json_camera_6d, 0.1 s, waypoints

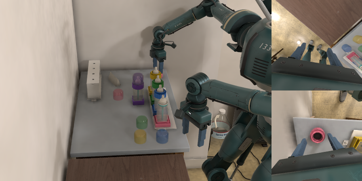R 123 -124 2001, 1 86 51, 33 48 -81, 72. L 198 159 1243, 1 86 51, -51 -43 74, 72. Base. Camera 962, 0 -86 -51
{"right": {"position": [0.123, -0.124, 2.001], "rotation": [0.942, -0.176, 0.284, 0.334, 0.480, -0.811], "gripper": 0.072}, "left": {"position": [0.198, 0.159, 1.243], "rotation": [-0.858, 0.267, -0.439, -0.514, -0.432, 0.741], "gripper": 0.072}, "base": [0.000, 0.000, 0.000]}

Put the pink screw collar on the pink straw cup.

{"right": {"position": [0.123, -0.115, 2.001], "rotation": [0.942, -0.177, 0.284, 0.334, 0.480, -0.811], "gripper": 0.072}, "left": {"position": [0.197, 0.159, 1.242], "rotation": [-0.861, 0.263, -0.435, -0.509, -0.436, 0.742], "gripper": 0.072}, "base": [0.000, 0.000, 0.001]}
